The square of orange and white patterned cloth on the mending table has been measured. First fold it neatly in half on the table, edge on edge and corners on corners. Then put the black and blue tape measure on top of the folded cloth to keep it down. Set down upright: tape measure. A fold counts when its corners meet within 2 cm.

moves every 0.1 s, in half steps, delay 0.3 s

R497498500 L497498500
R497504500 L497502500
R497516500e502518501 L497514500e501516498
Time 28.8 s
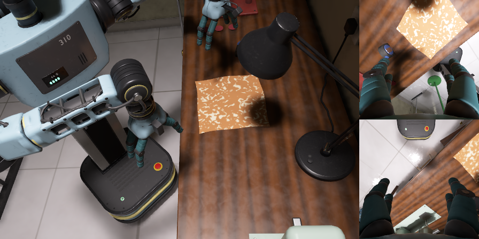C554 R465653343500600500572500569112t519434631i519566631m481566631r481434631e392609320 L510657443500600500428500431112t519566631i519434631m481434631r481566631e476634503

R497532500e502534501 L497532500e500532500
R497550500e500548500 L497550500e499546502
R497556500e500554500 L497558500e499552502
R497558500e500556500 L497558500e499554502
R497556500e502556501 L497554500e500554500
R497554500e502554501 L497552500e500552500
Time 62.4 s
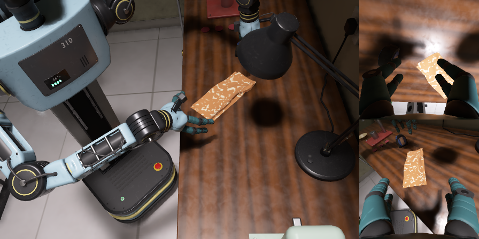C554 R483681383553561558564516425112t519434631i519566631m481565631r481434631e382657320 L537684456505600497497497400069t519543631i519457631m481458631r481543631e475592493

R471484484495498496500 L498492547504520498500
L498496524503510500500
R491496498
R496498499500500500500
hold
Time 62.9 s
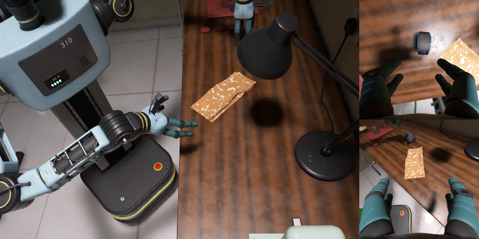C554 R474676377557562555565507425112t519434631i519566631m481565631r481434631e374655314 L537682472506600498472500404069t519543631i519457631m481458631r481543631e470591498

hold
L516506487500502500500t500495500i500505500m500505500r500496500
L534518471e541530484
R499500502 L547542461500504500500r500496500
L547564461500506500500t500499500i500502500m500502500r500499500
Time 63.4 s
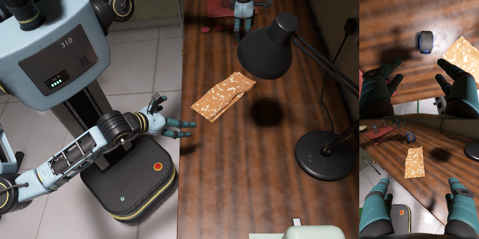C554 R473675377557562555565507425112t519434631i519566631m481565631r481434631e374655314 L537682472505600498471500404068t519542631i519458631m481458631r481543631e471592497

L534582471t500495500i500507500m500508500r500493500
L520586482500502497500t500499500i500501500m500501500r500498500
L506576492
L501558496m500497500
L498534499
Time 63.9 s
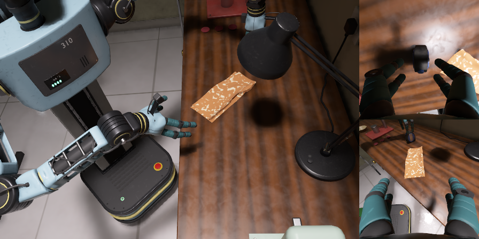C554 R474676377557562555565507425112t519434631i519566631m481565631r481434631e374655314 L546696465504600499468500405055t519536631i519465631m481465631r481537632e482605494

hold
L497502500
hold
hold
hold
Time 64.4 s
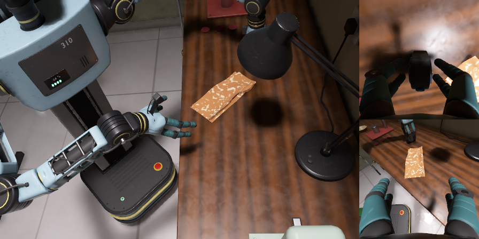C554 R473676377557562555565507425112t519434631i519566631m481565631r481434631e374655314 L547703465505600498468500405058t519537631i519463631m481463631r481538631e484610494

Lt500495500i500505500m500505500r500495500
hold
Lt500495500i500505500m500505500
Lt500495500i500505500m500505500r500495500
Lt500495500i500505500m500505500r500495500
Lt500495500i500505500m500505500r500495500
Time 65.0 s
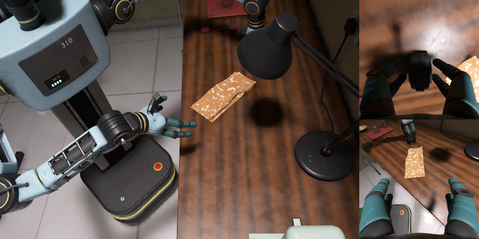C554 R473676377557562555565507425112t519434631i519566631m481565631r481434631e374655314 L547703465505600498468500405050t519533631i519467631m481467631r481534631e484610494

Lt500495500i500505500m500505500r500494500
Lt500495500i500505500m500505500r500494500
Lt500495500i500505500m500505500r500494500
Lt500495500i500505500m500505500r500494500
Lt500501500i500505500m500505500r500494500
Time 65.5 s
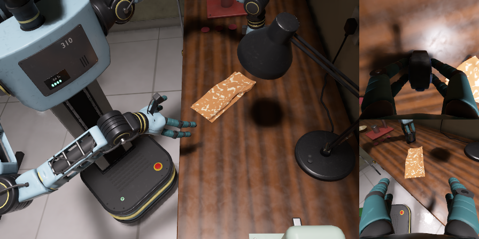C554 R473676377557562555565507425112t519434631i519566631m481565631r481434631e374655314 L547703465505600498468500405036t519525631i519473631m481473631r481527632e484610494

Lt500502500i500505500m500505500r500494500
Lt500498500i500502500m500502500r500497499
Lt500485495i500520492m500520492r500478491
Lt500473488i500536480m500536480r500462479
Lt500467482i500546468m500546468r500453467
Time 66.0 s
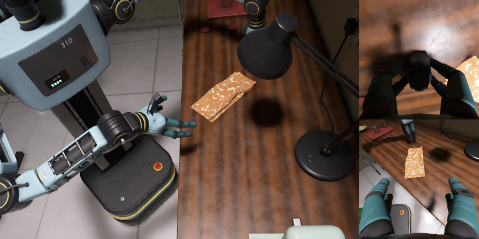C554 R473676377557562555565507425112t519434631i519566631m481565631r481434631e374655314 L547703465505600498468500405030t519523631i519478632m481478632r481523632e484610494

Lt500469483i500545469m500545469r500454468
Lt500470484r500455469
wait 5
L497494500
hold
hold
hold
L494478498
